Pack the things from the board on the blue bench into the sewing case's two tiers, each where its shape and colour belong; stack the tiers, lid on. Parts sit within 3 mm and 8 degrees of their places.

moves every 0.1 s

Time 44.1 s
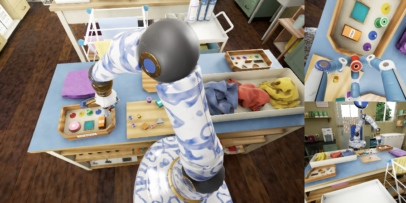C557 R445651343486599506495493600019t500483646i516509646m485508646e504537302

R434501503500505501500
R433501502500505501500
R433502502500505501500
R433505503500505501500
R435509503500504501500
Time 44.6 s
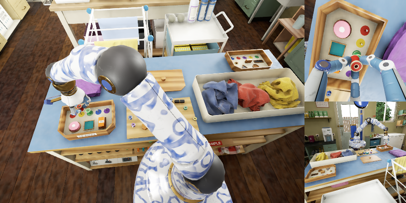C557 R411651345487599507504494600019t500483646i516509646m485508646e482552305

R447518503500503501500
R462524502500503501500t500508497i489495495
R479525502
R491521501
R499512501
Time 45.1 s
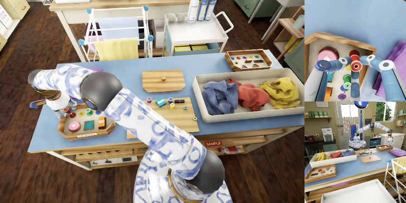C557 R394661346488599507508494599019t500483646i516510646m485508646e469570307

R501504500
R501501500500500501500
hold
hold
hold
R500500501
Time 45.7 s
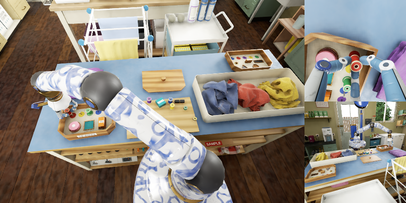C557 R394663346486599507508494599019t500483646i516510646m485508646e470570307

R501501503500500499500i490493494m510495495
R501502503
R501503502500500499500
R501504501
R501504500
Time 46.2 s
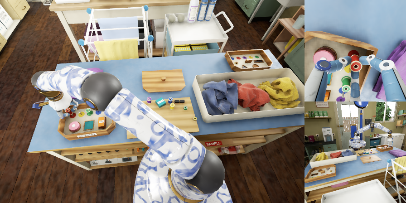C557 R394664347488599507508494599019t500483646i516509645m485508646e469571308

R500505500
R500505500
R500505500
R500505500
R500506500
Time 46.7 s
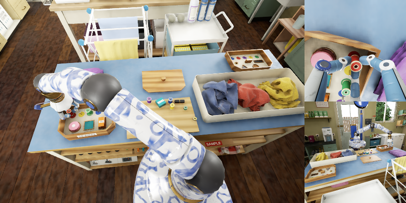C557 R394667347488599507508494599019t500483646i516509645m485508646e468572308

R500506500
R500505500
R500505500
R500505500
R500505500
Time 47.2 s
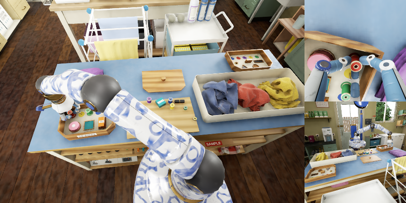C557 R394670347488599507508494599019t500483646i516509645m485508646e468574308

hold
hold
hold
Rt500504498i495497498m505497498
Rt500501500i499500500m501500500
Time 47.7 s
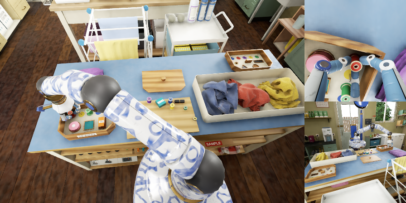C557 R394670347488599507508494599020t500482646i516509646m485508646e468574309

Rt500499500i501500500m499500500
Rt500498500i501501500m499501500
Rt500498500i502501500m498501500
Rt500497500m498501500
Rt500495500i504502500m495503500
hold
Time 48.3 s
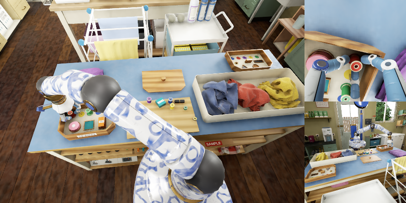C557 R394670347488599507508494599029t500477647i520511646m481511646e468574309

hold
Ri502502501
Ri502502501
Ri503502501
R500494500
R500484500
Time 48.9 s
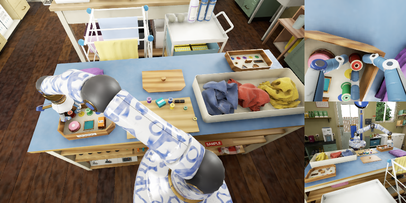C557 R394669347488599507508494599035t500475647i523513647m478512647e468574308

R507473502500498500500i501500500
R518466504499494499500i499499500
R534469508498490499500
R547481511498486498500
R557491513497482497500
